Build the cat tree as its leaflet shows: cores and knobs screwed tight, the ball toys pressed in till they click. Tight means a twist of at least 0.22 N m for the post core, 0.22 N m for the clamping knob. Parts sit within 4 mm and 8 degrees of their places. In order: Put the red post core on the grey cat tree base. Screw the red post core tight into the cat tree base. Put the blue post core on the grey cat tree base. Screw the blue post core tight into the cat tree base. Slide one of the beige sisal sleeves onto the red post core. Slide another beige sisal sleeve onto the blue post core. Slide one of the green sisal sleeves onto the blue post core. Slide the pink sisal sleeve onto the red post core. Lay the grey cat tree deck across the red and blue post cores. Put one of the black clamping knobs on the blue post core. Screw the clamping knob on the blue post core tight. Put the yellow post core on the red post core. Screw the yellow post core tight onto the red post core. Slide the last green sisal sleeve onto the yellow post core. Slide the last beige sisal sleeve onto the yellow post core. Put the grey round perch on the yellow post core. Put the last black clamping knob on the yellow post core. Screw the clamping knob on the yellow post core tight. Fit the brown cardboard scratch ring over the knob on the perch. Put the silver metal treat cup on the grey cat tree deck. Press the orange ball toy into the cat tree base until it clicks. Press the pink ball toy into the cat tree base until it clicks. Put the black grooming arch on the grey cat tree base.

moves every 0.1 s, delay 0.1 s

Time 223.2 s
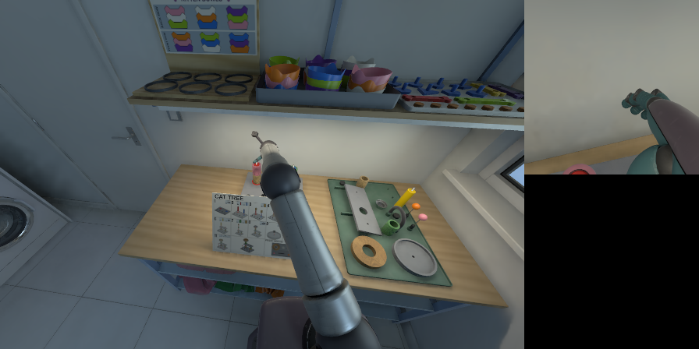C544 R506655446459585533567503574096t515468610i521626610m504627611r488628607l470623586e513578324

R577510472490514499500
R577512472490514499500
R577512472491514499500
R578512472491514499500
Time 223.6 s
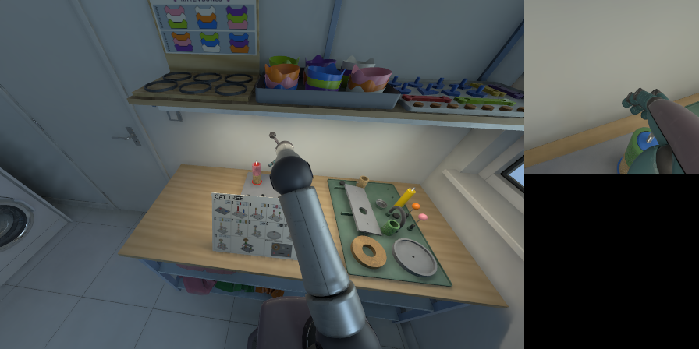C544 R530658438465588530577510563096t515466609i521627610m504628611r488628607l470623586e519573323

R578512472491514499500
R578512472491514499500
R577513472490514499500
R577512473491514499500
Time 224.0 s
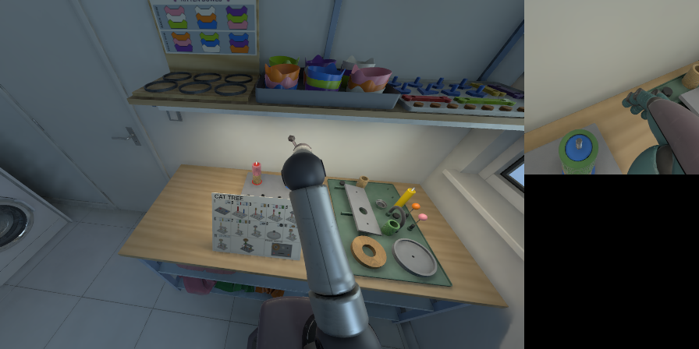C544 R554663429470591527586514549096t515466609i521627610m504628611r488628607l470623586e526572324

R578512472490514499500
R578513472491514500500
R578513472491514500500
R577513473491514499500
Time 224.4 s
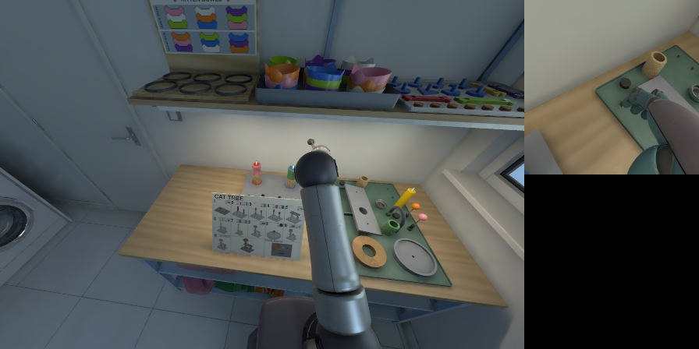C544 R578667421474594521592518534096t515466609i521627610m504628611r488628607l470623586e535574326

R577512473491514499500
R577512473490515499500
R577512473491515499500
R577513473491514499500
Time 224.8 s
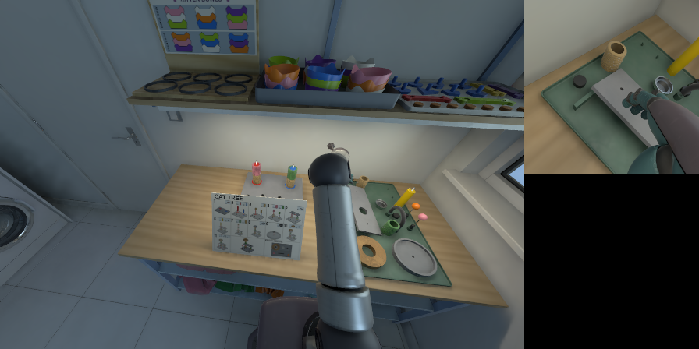C544 R599670414477596516596520519096t515466609i521627610m504628611r488628607l470623586e543578328

R577513473491514499500
R576515473491514499500
R571521474491513499500
R564529477492512499500
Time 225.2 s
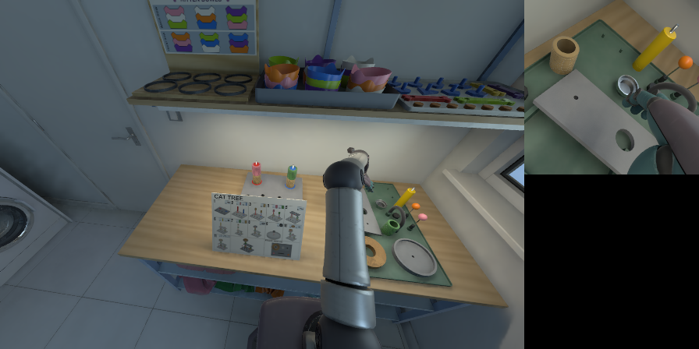C544 R626676404480598509598520500096t515466609i521627610m504628611r488628607l470623586e559589332

R549539482494509500500
R534546487496506500500
R519544492
R509537496
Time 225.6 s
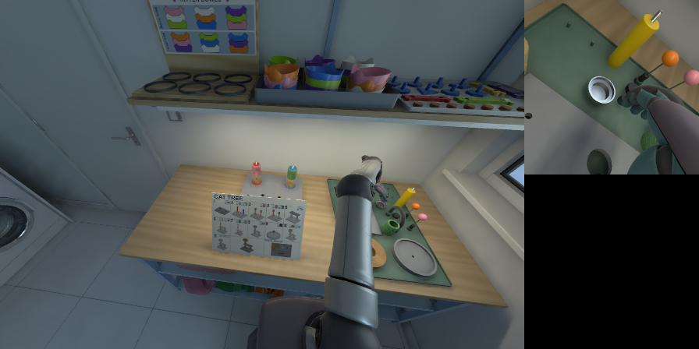C544 R641688399481598504597520489096t515466609i521627610m504628611r488628607l470623586e569604333

R503524498
hold
hold
hold
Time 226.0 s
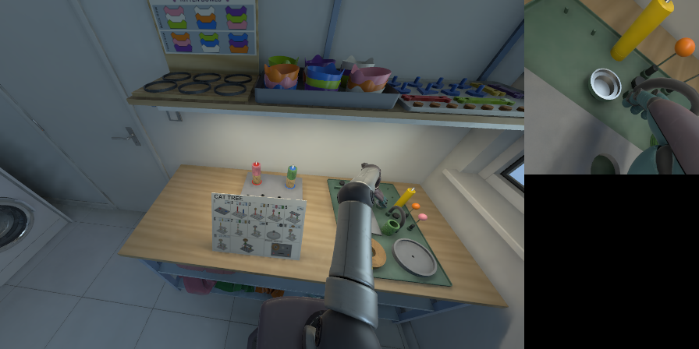C544 R642695398481598504597520489096t515466609i521627610m504628611r488628607l470623586e571608333

hold
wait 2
R498499499
hold
hold
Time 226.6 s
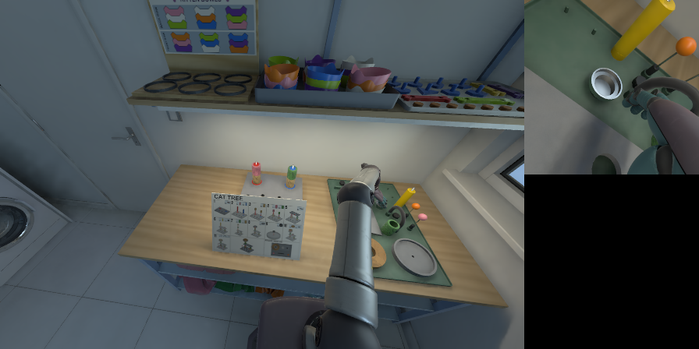C544 R642696398481598504597520489096t515466609i521627610m504628611r488628607l470623586e570608333

hold
R499499499
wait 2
R500498502500501501500
R500498504500501502500
R501502503
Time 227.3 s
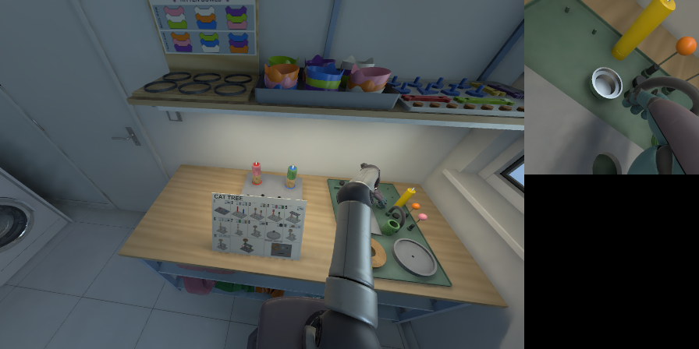C544 R642695399480598504597520488096t515466609i521627610m504628611r488628607l470623586e571609333

R500506502
R500506500
hold
hold
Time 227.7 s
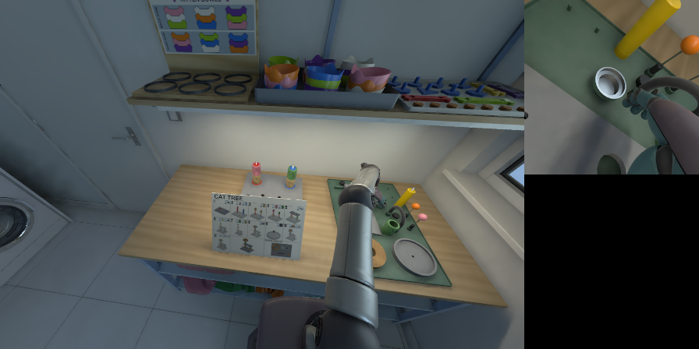C544 R642697400479598504597521488096t515466609i521627610m504628611r488628607l470623586e572611333

hold
hold
R500509499
R500518499500499501500
R500527498
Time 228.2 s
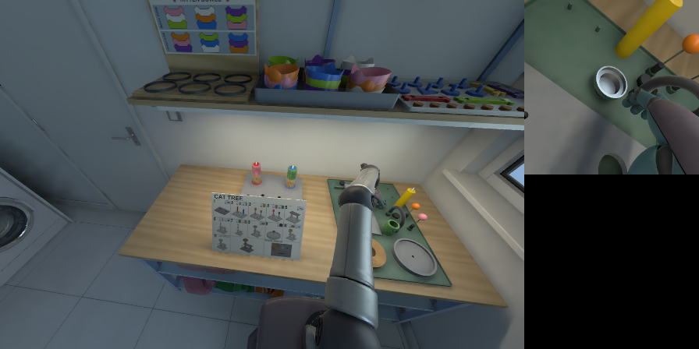C544 R642698400479598504597521488096t515466609i521627610m504628611r488628607l470623586e573613333

R500530499501499501500
R499528498
R499521499
R499513499
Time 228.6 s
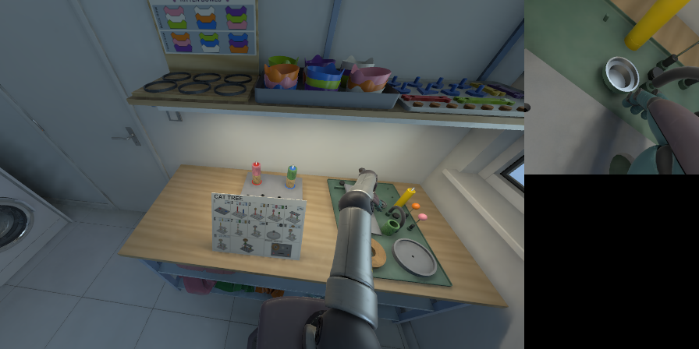C544 R642708400478597504597522489096t515466609i521627610m504628611r488628607l470623586e575619332

hold
hold
Rt500503503i500494505m500493505r500494505l502495506
Rt500510508i500488509m500487509r500488509l502489510
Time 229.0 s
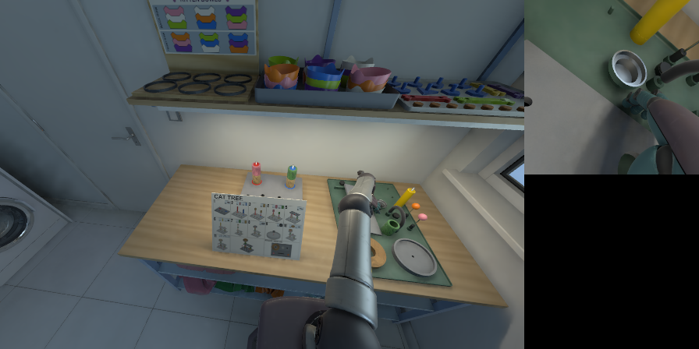C544 R642710400478597505597522489096t515466609i521627610m504627611r488628607l470623587e575621332

Rt500512508i500488509m500488509r500487509l502489510
Rt500510506i500488508m500489508r500489507l501491508
Rt500505503i500497501m500500499r500499500l500498502
Rt500510504i500493501m500498498r500498501
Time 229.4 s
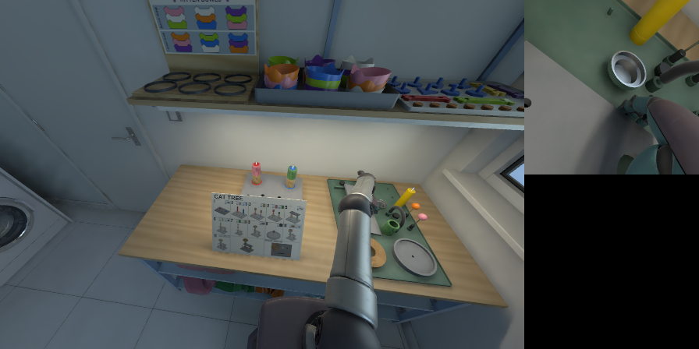C544 R642710400478598505597522489096t516473615i521617618m504617621r488616617l472610598e575621332

Rt500522508i500487503m500495499r500497501
Rt500525509i500485505m500492501
Rt499525508i500480507m500487504r500495502l500498502
Rt498528508i500479508l500496503
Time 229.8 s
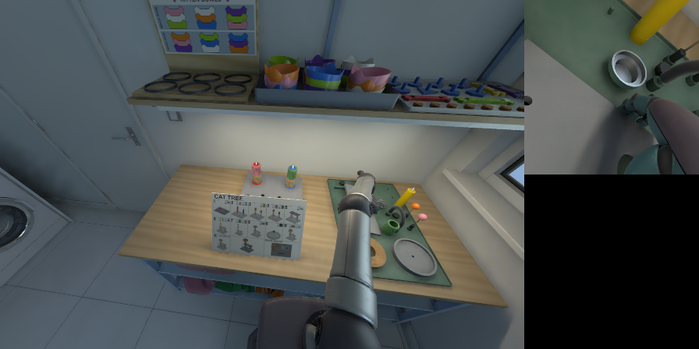C544 R642710400478598504597522489096t517476617i521617617m504617618r488617616l472611598e575621332

Rt498529508
hold
hold
R497490496500499500500
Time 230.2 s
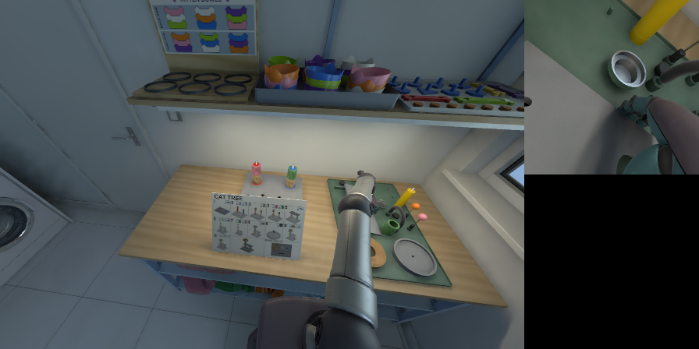C544 R642710400478598505597522489096t516476617i521617618m504616619r487616616l472607601e575621332

R492479494500497500500t497529508r501495502
R476467495500491499500
R457459497501484497500
R440455498501477496500
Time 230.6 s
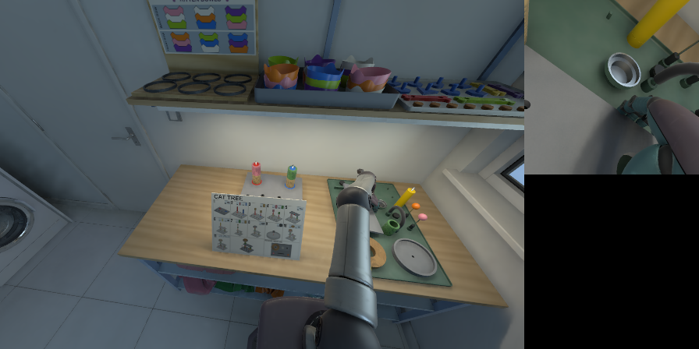C544 R637703398479598503598521496096t515476617i521616618m504616619r488616616l472607601e568608334

R430454499501474496500
R427453499500472496500
R426454500500472496500
R426454502501471496500
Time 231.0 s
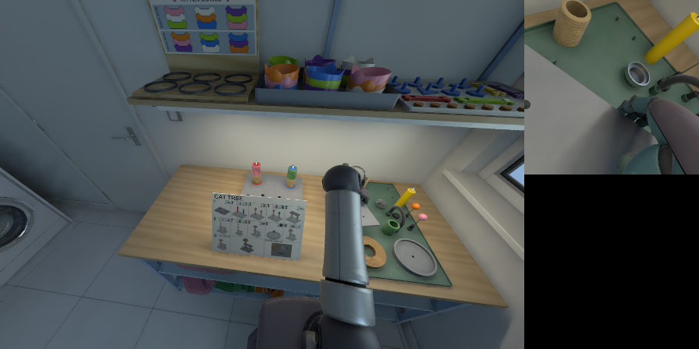C544 R616689399483599499596517524096t515476617i521616618m504616620r488616616l472607601e551586331

R426454505501471496500t498528507
R427454509501471496500
R427454513501472496500
R429454518502472497500
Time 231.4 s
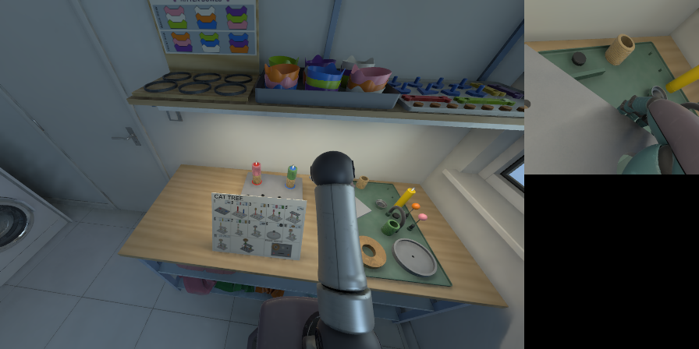C544 R593675401489599496584512553096t516477617i521617618m504616619r488617616l472607601e539570324

R430454522502472497500
R432455526503473497500
R433456529503473497500
R434456534503473498500
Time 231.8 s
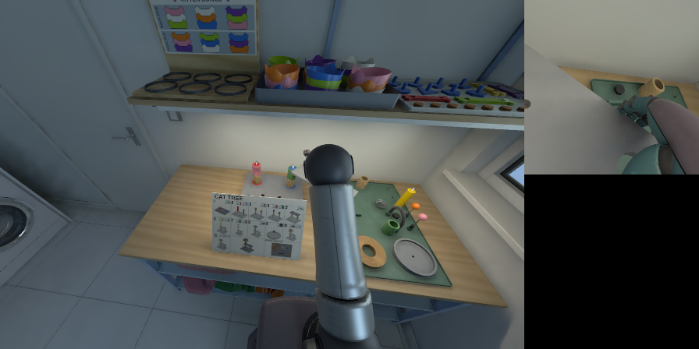C544 R572661409494600496565507575096t516477617i521617618m504616619r488617616l472607601e533562317

R436456537503473498500t497526507i499479507m501487503r500494502
R437457539504474498500
R438460539504474498500
R437471540504474498500
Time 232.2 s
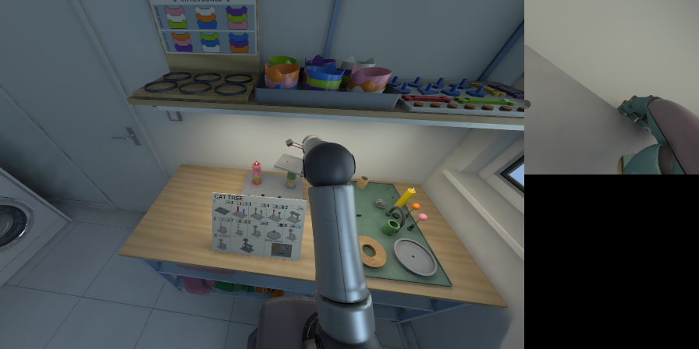C544 R552649422497600498541503591096t516477617i521617618m504616620r488616616l472607601e532561316

R438487539504474498500
R449515532503479499500
R464537523503485499500
R481545512502492500500
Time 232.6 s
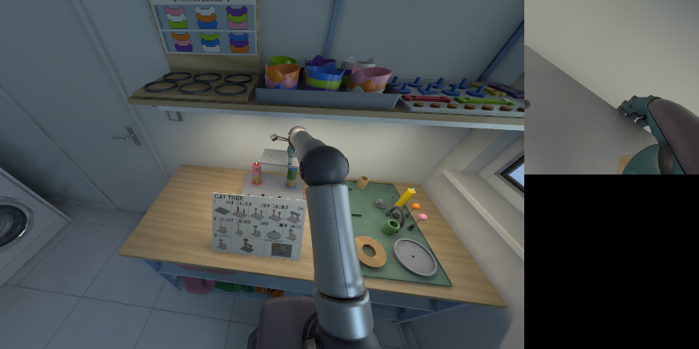C544 R535650433500600500518500598096t516476617i521617618m504616620r488616616l472607601e532568321

R492540504501496500500
R498525500
hold
hold
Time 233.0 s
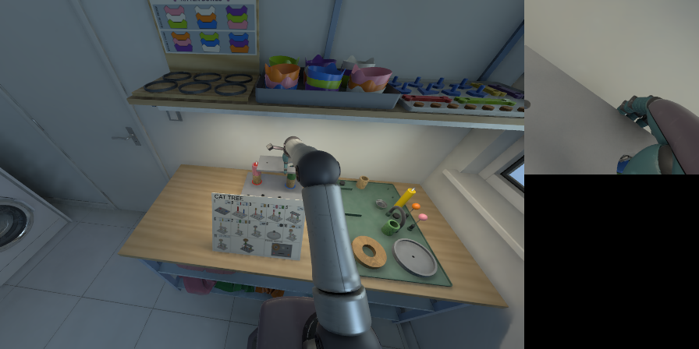C544 R532660434500600501514499599096t516476617i521617618m504616620r488616616l472607601e532572324

R501501498t496526507r501494502
hold
hold
hold
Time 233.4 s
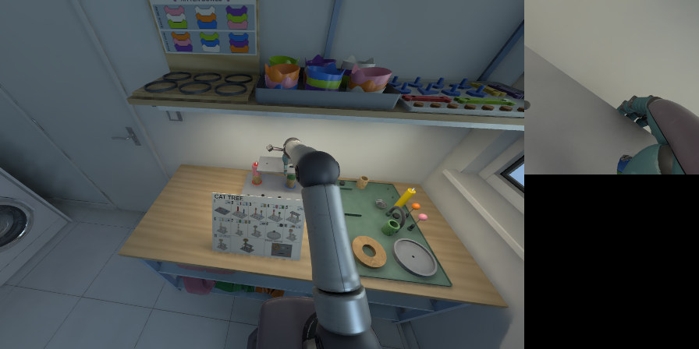C544 R532661434500600501514499599096t515476617i521617618m505616620r488616616l472607601e532573325

hold
R502498499
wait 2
R495499504500500501500
R487500510
R477502518501500502500t497525507r500493503
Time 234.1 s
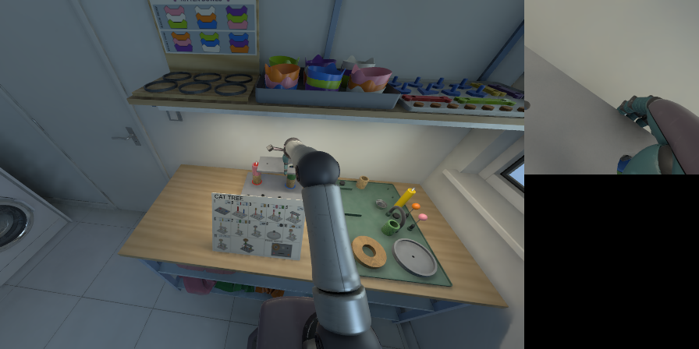C544 R532661435500600501514499599096t515476617i521617618m505616620r488616616l472607601e532574326

R471503523501501503500
R469504525501501503500
R469504524501501503500
R475504519
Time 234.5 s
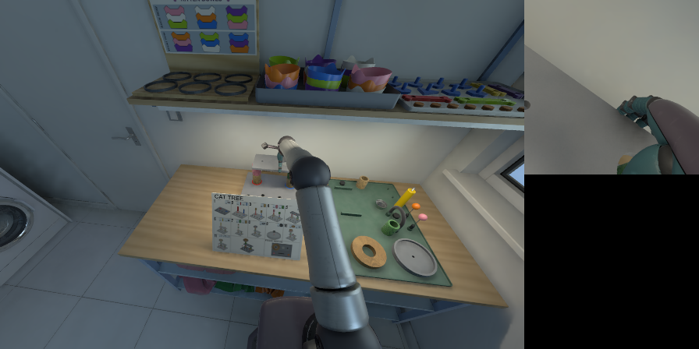C544 R523662442497600501515499599096t515476617i521616618m505616620r488616617l472607601e528583330

R482504513
R490505507
R496506503
R500507500t498525507m500487503r500492503
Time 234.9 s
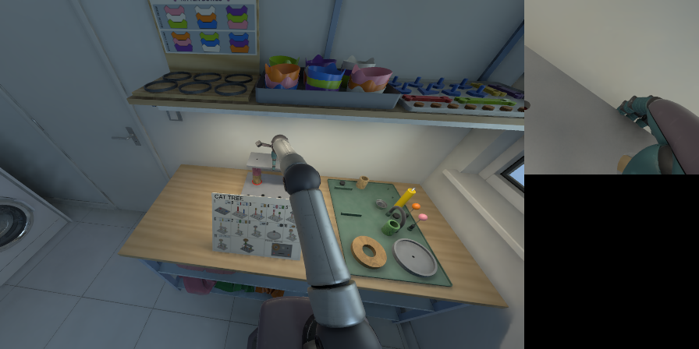C544 R517664447496600502515499599096t515476617i521616618m505616620r488616617l472607601e526590332

R501507499
R501505498
hold
hold
